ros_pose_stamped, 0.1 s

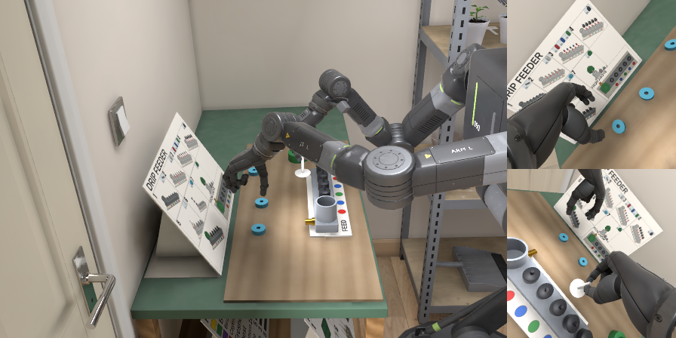R 487 -220 145, 0 0 -100, 96 28 0, 0, tips 15 36 124, 16 54 125, 7 44 66, -10 40 58, -21 41 53. L 636 -54 146, 0 0 -100, -92 39 0, 62, tips 15 -8 125, 24 -85 126, 6 -85 125, -10 -40 66, -21 -39 60. Base. Camera 565 1095 843, 4 -87 -49, -100 -1 -7
right_pose: {position: {x: 0.4872, y: -0.2204, z: 0.1446}, orientation: {x: 0.598, y: 0.801, z: 0.002, w: 0.002}}
right_gripper: {position: 0.0000}
right_thumb: {thumb_x: 0.0150, thumb_y: 0.0359, thumb_z: 0.1240}
right_index: {index_x: 0.0163, index_y: 0.0543, index_z: 0.1251}
right_middle: {middle_x: 0.0065, middle_y: 0.0439, middle_z: 0.0656}
right_ring: {ring_x: -0.0096, ring_y: 0.0401, ring_z: 0.0583}
right_little: {little_x: -0.0214, little_y: 0.0407, little_z: 0.0530}
left_pose: {position: {x: 0.6357, y: -0.0539, z: 0.1462}, orientation: {x: 0.554, y: -0.833, z: 0.001, w: 0.002}}
left_gripper: {position: 0.0622}
left_thumb: {thumb_x: 0.0151, thumb_y: -0.0081, thumb_z: 0.1246}
left_index: {index_x: 0.0240, index_y: -0.0852, index_z: 0.1256}
left_middle: {middle_x: 0.0062, middle_y: -0.0854, middle_z: 0.1253}
left_ring: {ring_x: -0.0098, ring_y: -0.0402, ring_z: 0.0657}
left_little: {little_x: -0.0212, little_y: -0.0394, little_z: 0.0596}
base: {forward: 0.0000, left: 0.0000, turn_left: 0.000}

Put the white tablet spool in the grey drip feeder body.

right_pose: {position: {x: 0.4691, y: -0.1627, z: 0.1654}, orientation: {x: 0.584, y: 0.812, z: 0.002, w: 0.001}}
right_thumb: {thumb_x: 0.0158, thumb_y: 0.0439, thumb_z: 0.1217}
right_index: {index_x: 0.0171, index_y: 0.0469, index_z: 0.1223}
right_middle: {middle_x: 0.0065, middle_y: 0.0439, middle_z: 0.0636}
right_ring: {ring_x: -0.0100, ring_y: 0.0411, ring_z: 0.0571}
right_little: {little_x: -0.0213, little_y: 0.0413, little_z: 0.0516}
left_pose: {position: {x: 0.6361, y: -0.0544, z: 0.1458}, orientation: {x: 0.554, y: -0.832, z: 0.002, w: 0.000}}
left_gripper: {position: 0.0623}
left_thumb: {thumb_x: 0.0152, thumb_y: -0.0082, thumb_z: 0.1246}
left_index: {index_x: 0.0240, index_y: -0.0854, index_z: 0.1256}
left_middle: {middle_x: 0.0061, middle_y: -0.0862, middle_z: 0.1251}
left_ring: {ring_x: -0.0098, ring_y: -0.0403, ring_z: 0.0654}
left_little: {little_x: -0.0209, little_y: -0.0394, little_z: 0.0596}
base: {forward: 0.0000, left: 0.0001, turn_left: 0.000}
